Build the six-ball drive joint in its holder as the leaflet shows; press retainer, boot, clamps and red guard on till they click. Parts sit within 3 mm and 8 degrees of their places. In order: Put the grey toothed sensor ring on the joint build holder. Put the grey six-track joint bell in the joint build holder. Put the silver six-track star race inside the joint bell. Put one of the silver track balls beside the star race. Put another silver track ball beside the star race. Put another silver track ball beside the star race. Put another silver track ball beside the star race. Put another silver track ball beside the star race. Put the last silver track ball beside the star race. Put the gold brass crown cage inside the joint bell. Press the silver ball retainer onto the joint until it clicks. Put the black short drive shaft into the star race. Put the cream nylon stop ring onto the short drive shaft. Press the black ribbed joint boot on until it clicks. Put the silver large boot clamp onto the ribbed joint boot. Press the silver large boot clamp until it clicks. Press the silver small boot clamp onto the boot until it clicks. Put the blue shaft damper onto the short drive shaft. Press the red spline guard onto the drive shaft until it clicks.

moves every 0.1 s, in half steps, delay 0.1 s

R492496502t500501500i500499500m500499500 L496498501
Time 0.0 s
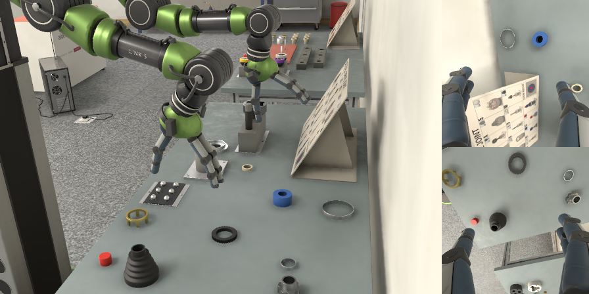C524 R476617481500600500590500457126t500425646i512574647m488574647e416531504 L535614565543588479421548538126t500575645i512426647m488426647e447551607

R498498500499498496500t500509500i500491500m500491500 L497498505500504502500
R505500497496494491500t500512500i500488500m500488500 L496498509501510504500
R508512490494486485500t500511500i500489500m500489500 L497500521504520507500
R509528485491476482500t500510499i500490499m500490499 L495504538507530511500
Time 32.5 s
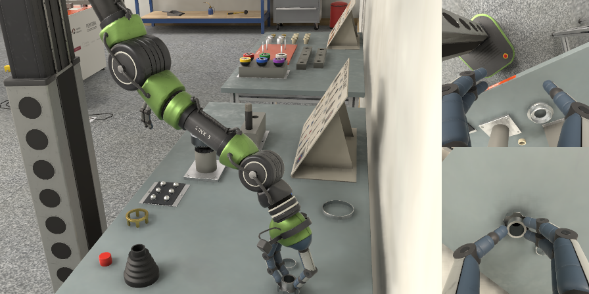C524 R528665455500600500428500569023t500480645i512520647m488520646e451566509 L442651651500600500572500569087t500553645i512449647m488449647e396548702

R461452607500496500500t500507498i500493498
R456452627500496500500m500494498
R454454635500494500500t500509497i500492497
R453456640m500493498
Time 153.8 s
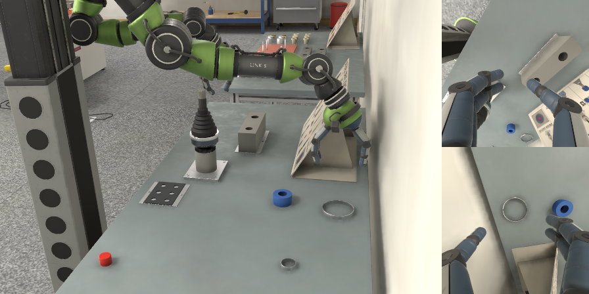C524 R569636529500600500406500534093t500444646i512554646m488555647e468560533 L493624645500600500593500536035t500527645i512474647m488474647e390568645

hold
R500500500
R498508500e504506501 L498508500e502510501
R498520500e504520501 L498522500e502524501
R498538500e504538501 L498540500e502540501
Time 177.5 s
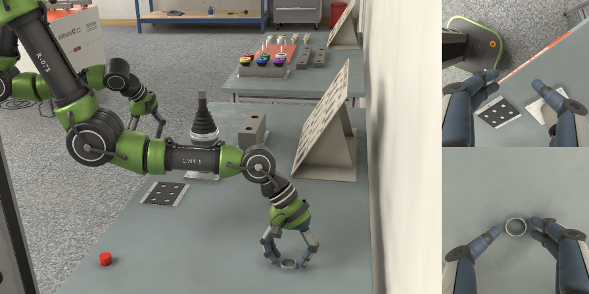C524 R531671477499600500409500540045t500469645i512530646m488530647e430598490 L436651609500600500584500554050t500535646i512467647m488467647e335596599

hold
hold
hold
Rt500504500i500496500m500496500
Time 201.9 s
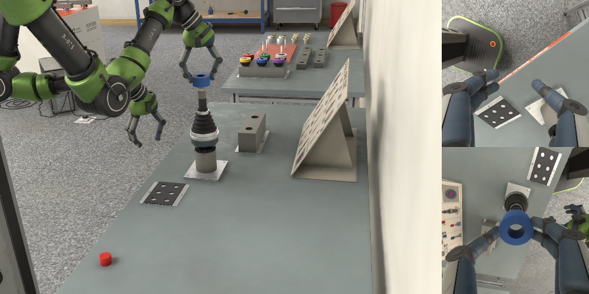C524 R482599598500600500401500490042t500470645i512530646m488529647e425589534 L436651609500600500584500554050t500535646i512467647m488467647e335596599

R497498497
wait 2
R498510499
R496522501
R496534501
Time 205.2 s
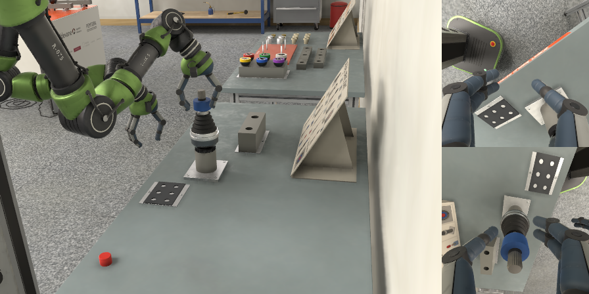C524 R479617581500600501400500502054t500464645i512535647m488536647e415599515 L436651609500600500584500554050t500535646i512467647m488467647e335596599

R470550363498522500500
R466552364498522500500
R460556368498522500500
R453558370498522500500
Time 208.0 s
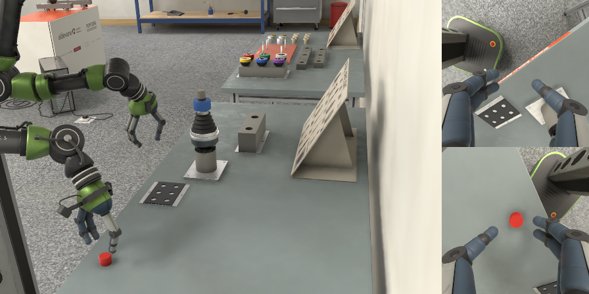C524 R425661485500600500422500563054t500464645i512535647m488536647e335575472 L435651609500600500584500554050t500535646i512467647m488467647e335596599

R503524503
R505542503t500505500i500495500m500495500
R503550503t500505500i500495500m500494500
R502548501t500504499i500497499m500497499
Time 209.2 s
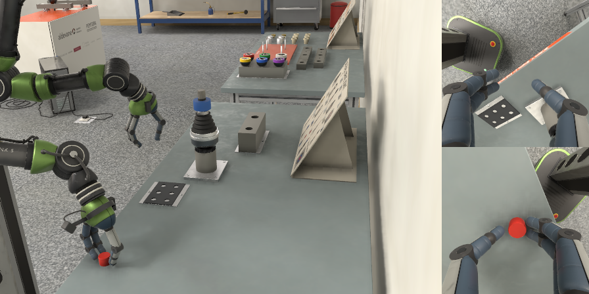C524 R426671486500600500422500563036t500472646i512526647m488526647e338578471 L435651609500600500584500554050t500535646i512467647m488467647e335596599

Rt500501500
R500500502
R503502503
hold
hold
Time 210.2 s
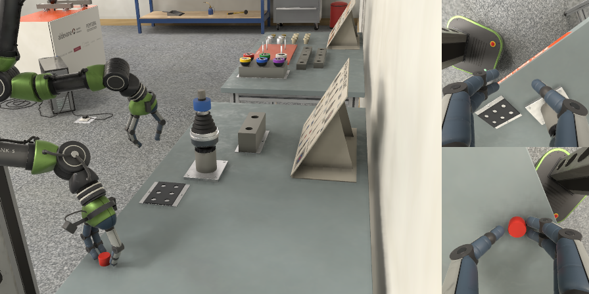C524 R426671486500600500422500563029t500477646i512523646m488523647e339579470 L435651609500600500584500554050t500535646i512467647m488467647e335596599

Rt500506500i500496500m500495500
Rt500506500i500496500m500495500
Rt500503500i500496500m500495500
Rt500500499i500501500m500498500
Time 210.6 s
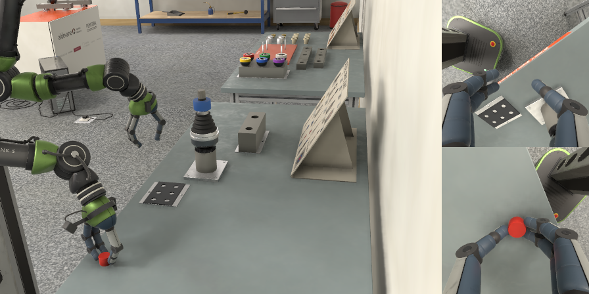C524 R426671486500600500422500563022t500481646i512521647m488519647e339579470 L435651609500600500584500554050t500535646i512467647m488467647e335596599

Rt500505498i500497499m500497499
Rt500509497i500495498m500496498
Rt500509497i500494498m500495498
R500492502t500507498
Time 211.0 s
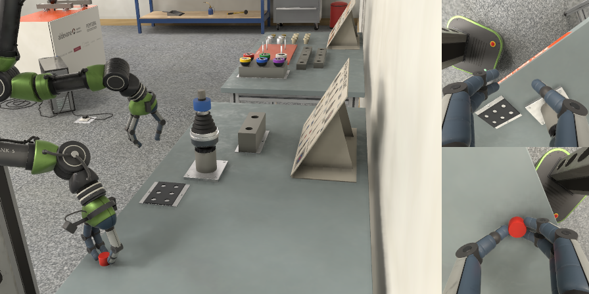C524 R426671486500600500422500563020t500483645i512521646m488518647e339579470 L435651609500600500584500554050t500535646i512467647m488467647e335596599

R503476505500498498500t500506498
R509458520500494498500
R521442544500490500500
R534432570500486500500
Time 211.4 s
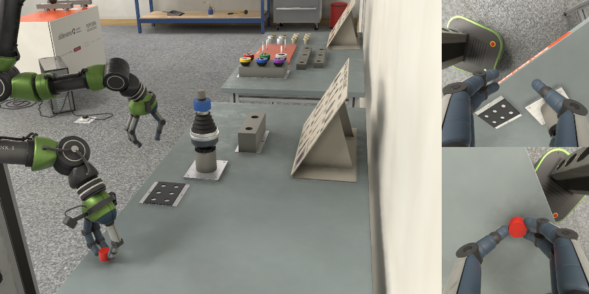C524 R427666488500600500421500561020t500483645i512521646m488518647e342578463 L435651609500600500584500554050t500535646i512467647m488467647e335596599

R546426592500482500500
R552422607500480500500
R556420616500480502500t500507498i500493498m500494498
R555418620500480502500t500508497m500493498
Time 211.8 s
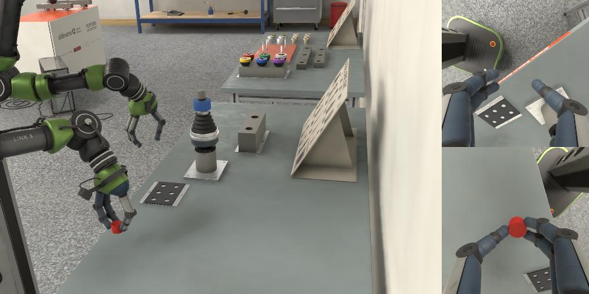C524 R435654503501600500415501553020t500483645i512521646m488518647e359585453 L436651608500600500584500554050t500535646i512467647m488467647e335596599

R556418622500480502500i500492498
R558418622500480500500
R557418620500480500500
R559418617500480500500
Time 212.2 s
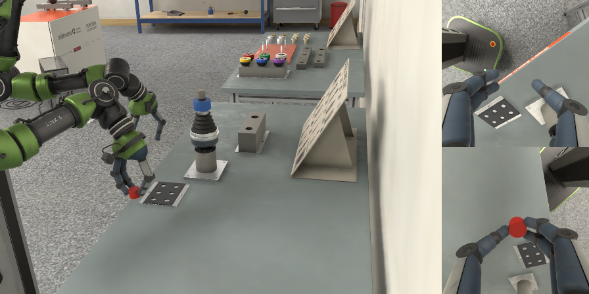C524 R443643519500600500411500545020t500483645i512521646m488518647e372593458 L435651609500600500584500554050t500535646i512467647m488467647e335596599

R559418617500480502500
R561418617500480502500
R561418617500480500500
R559418617500480500500
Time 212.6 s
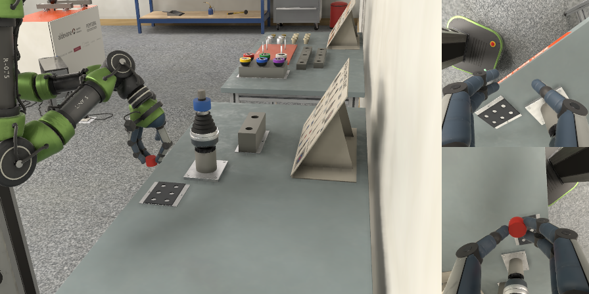C524 R453629540500600500406500534020t500483645i512521646m488518647e390602479 L436651609500600500584500554050t500535646i512467647m488467647e335596599

R559418617502480500500
R559418617502478500500
R559420617502478500500
R559420619500478500500
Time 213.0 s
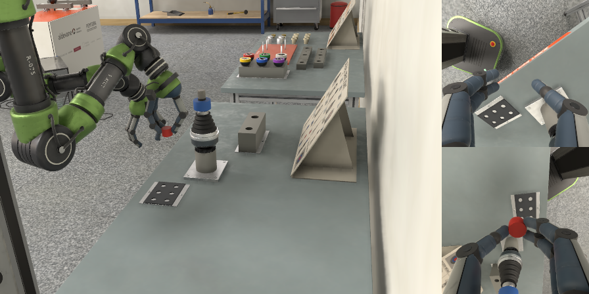C524 R462617558500600500403500523020t500483645i512521646m488518647e404603499 L436651609500600500584500554050t500535646i512467647m488467647e335596599

R559422619500480500500
R560424621500480500500
R560428621502480500500
R560434621502478500500
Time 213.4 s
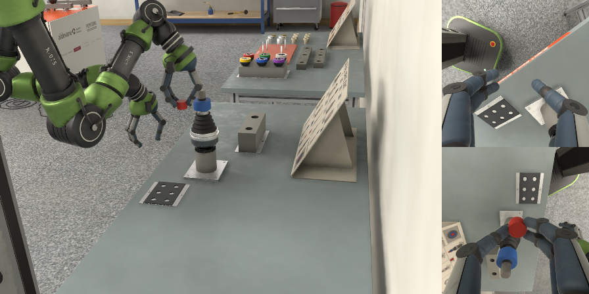C524 R471607575500600499401500513020t500483645i512521646m488518647e413600514 L436651609500600500584500554050t500535646i512467647m488467647e335596599

R559444619502478500500
R552460607501480498500
R539486581502484500500
R524504554502488500500
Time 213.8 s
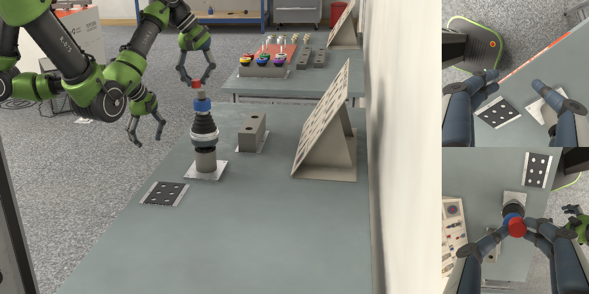C524 R480599593500600499400500502020t500483645i512521646m488518647e423591531 L436651609500600500584500554050t500535646i512467647m488467647e335596599

R511512526
hold
hold
R500500498501500498500
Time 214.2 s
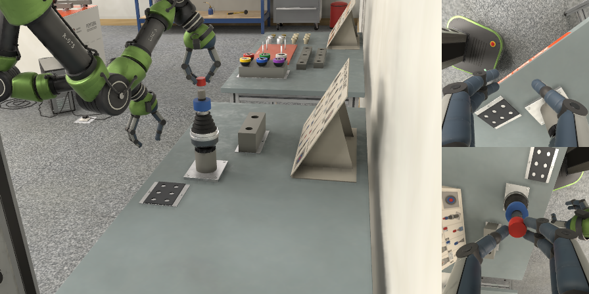C524 R482600598499600500400499498020t500483645i512521646m488518647e426589535 L436651609500600500584500554050t500535646i512467647m488467647e335596599

hold
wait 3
R497498497
R497496495
hold
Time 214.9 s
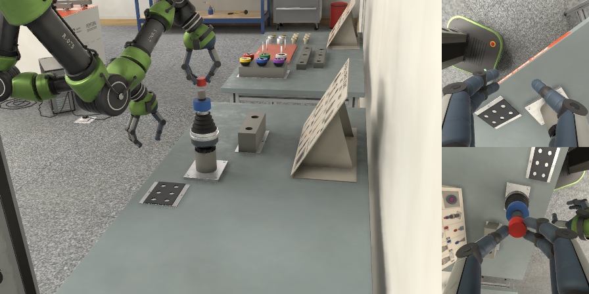C524 R482600598500600500400500498020t500483645i512521646m488518647e425589535 L436651609500600500584500554050t500535646i512467647m488467647e335596599

hold
hold
R497510497
R497522497
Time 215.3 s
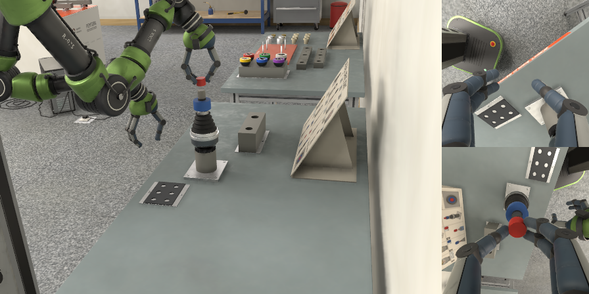C524 R482600598500600500400500498020t500483645i512521646m488518647e425589535 L436651609500600500584500554050t500535646i512467647m488467647e335596599

R497532497
R497534497
R497532497
R497528497
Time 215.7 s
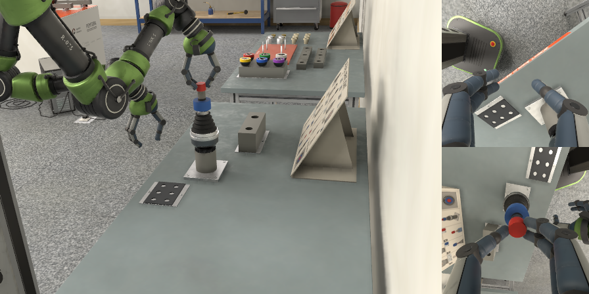C524 R482605598500600500400500498020t500483645i512521646m488518647e424590533 L436651609500600500584500554050t500535646i512467647m488467647e335596599

R497520497
hold
R500504498500500500500
hold
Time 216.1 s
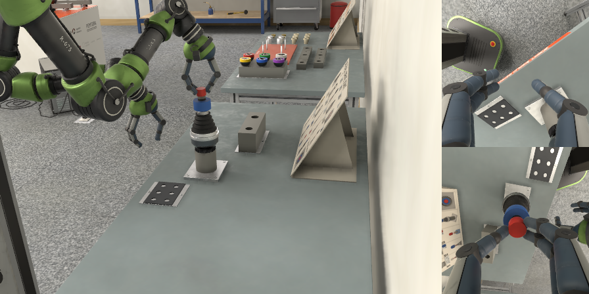C524 R482608598500600500400500498020t500483645i512521647m488518647e423591532 L436651609500600500584500554050t500535646i512467647m488467647e335596599

hold
Rt500507498i500492497m500493497
Rt500510496i500489496m500490496
R499504496t500521491i500481493m500482493
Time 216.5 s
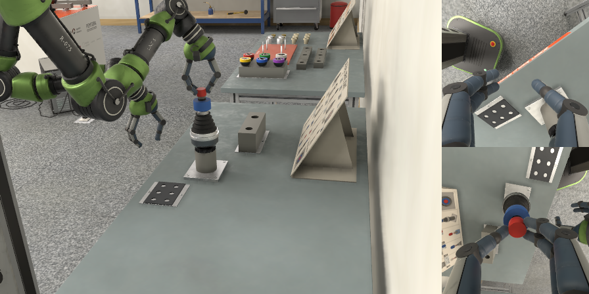C524 R482608598500600500400500498019t500483645i512520646m488517646e423591532 L436651609500600500584500554050t500535646i512467647m488467647e335596599

R499512496t500532482i500473488m500474488
R499518496t500532482i500472488
R497522497
Ri500472487m500474488
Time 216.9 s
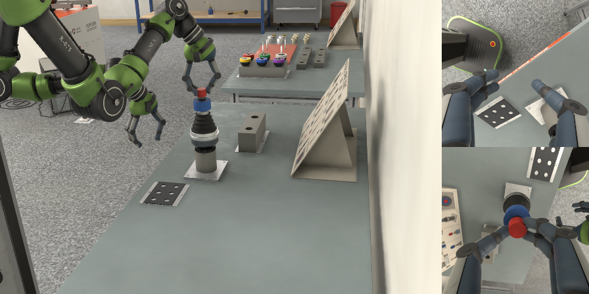C524 R482609598500600500400500498017t500484644i512520646m488516646e423591532 L435651609500600500584500554050t500535646i512467647m488467647e335596599

hold
R497512497
R499508496
R499502496
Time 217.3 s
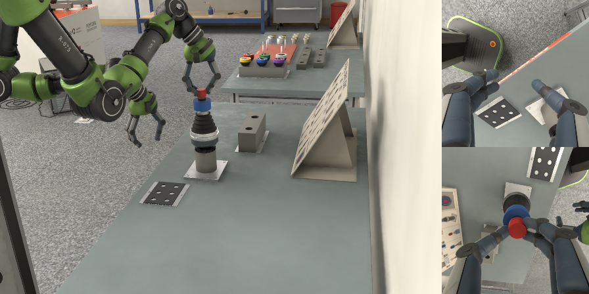C524 R482609598500600501400500498017t500484644i512520645m488516646e423591532 L435651609500600500584500554050t500535646i512467647m488467647e335596599

R499498496
R497498497
hold
hold
Rt500528485i500475489m500476489
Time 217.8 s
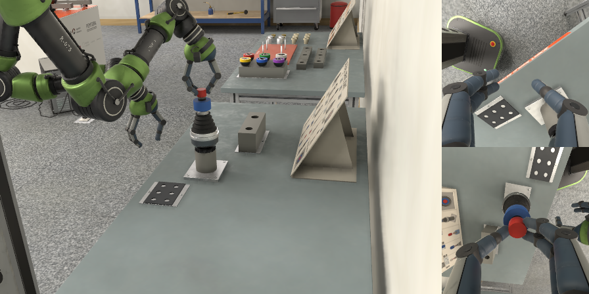C524 R482609598500600500400500498017t500484644i512520645m488516646e423591532 L436651609500600500584500554050t500535646i512467647m488467647e335596599

R497498497t500523489i500479492m500481492
R499496496t500517493i500484494m500485494
R499492496t500511497i500488497m500490497
R499488496t500508498i500491498m500493498
R500486498t500507498i500493498m500495498
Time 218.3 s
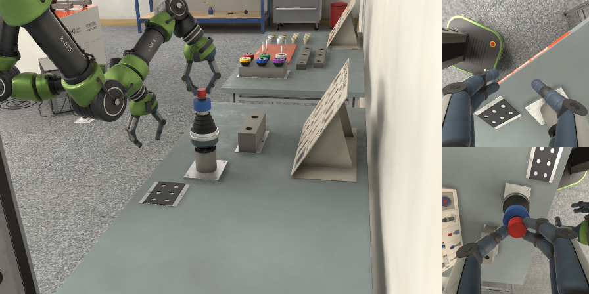C524 R482609598500600500400500498019t500483645i512520646m488517646e423591532 L436651609500600500584500554050t500535646i512467647m488467647e335596599

Rt500503499i500498499m500499499
hold
hold
Ri500496499
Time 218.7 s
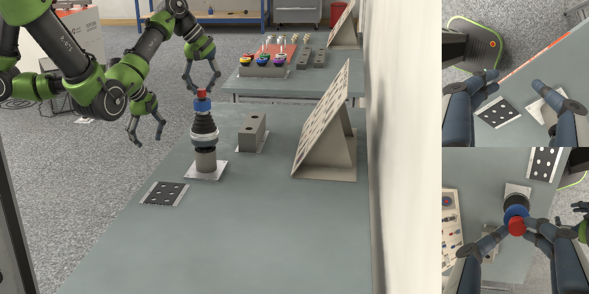C524 R482608598500600500400500498021t500482646i512521646m488518646e424591532 L436651609500600500584500554050t500535646i512467647m488467647e335596599

R497494497
hold
Rt500503499i500497499
Rt500501500i500499500m500499500
Rt500499500i500501500m500501500
Rt500498500i500502500m500502500
Rt500497500i500504500m500504500
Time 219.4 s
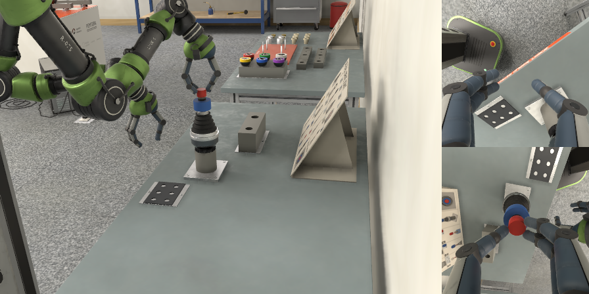C524 R482607598500600500400500498022t500481646i512522647m488519646e424591532 L436651609500600500584500554050t500535646i512467647m488467647e335596599

Rt500496500i500505500m500505500
Rt500490500i500508500m500509500
Ri500505500
hold
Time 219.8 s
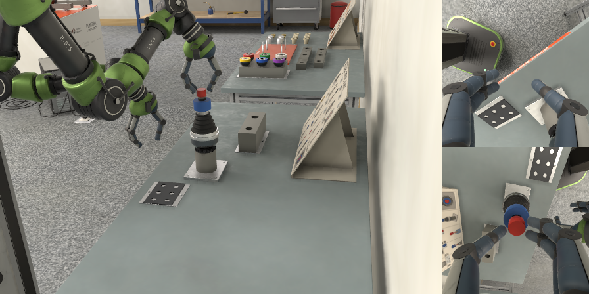C524 R482607598500600500400500498037t500474646i512528647m488526646e424591532 L436651609500600500584500554050t500535646i512467647m488467647e335596599

hold
R498496499
R498484499
R499470496
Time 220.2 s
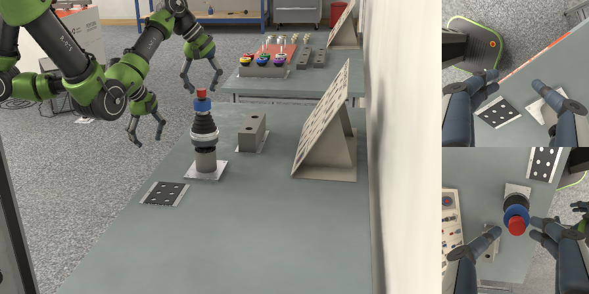C524 R482607598500600500400500498043t500470646i512530647m488529646e424591532 L436651609500600500584500554050t500535646i512467647m488467647e335596599

R506460482
R513460462
R524472432
R531490403
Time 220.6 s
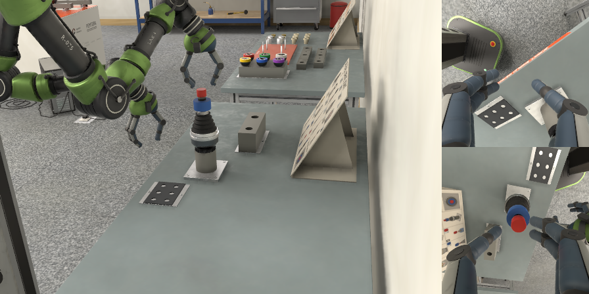C524 R483601595500600500400500498043t500470646i512530647m488529646e425590533 L436651609500600500584500554050t500535646i512467647m488467647e335596599

R535512384
R532526374
R528532373
R523530381
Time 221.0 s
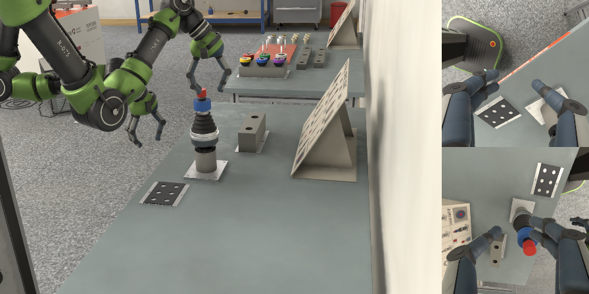C524 R489604576500600500400500498043t500470646i512530647m488529646e424595521 L436651609500600500584500554050t500535646i512467647m488467647e335596599

R516522401
R512514425
R505508453
hold
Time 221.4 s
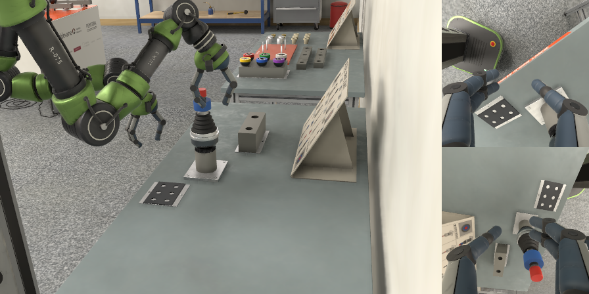C524 R491607563500600500400500498043t500470646i512530647m488529646e421598514 L436651609500600500584500554050t500535646i512467647m488467647e335596599

hold
R499500496
hold
hold
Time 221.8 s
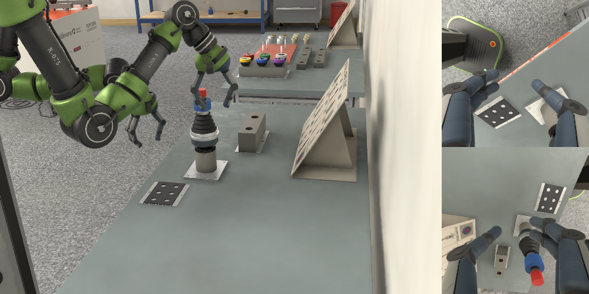C524 R492607562500600500400500498043t500470646i512530647m488529646e421598512 L436651609500600500584500554050t500535646i512467647m488467647e335596599

hold
hold
hold
hold
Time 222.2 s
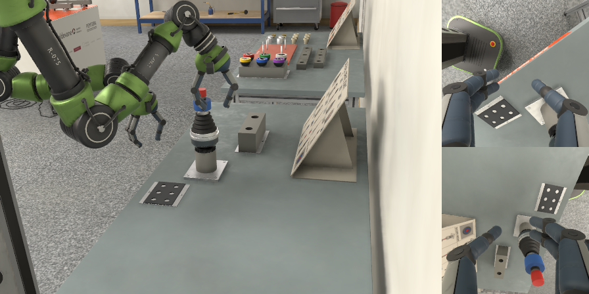C524 R492607561500600500400500498043t500470646i512530647m488529646e421598512 L436651609500600500584500554050t500535646i512467647m488467647e335596599

hold
hold
hold
hold
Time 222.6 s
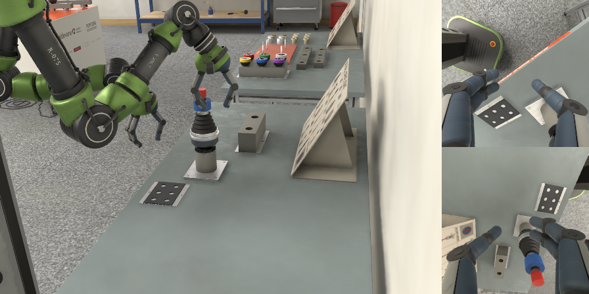C524 R492607561500600500400500498043t500470646i512530647m488529646e421598512 L436651609500600500584500554050t500535646i512467647m488467647e335596599

done
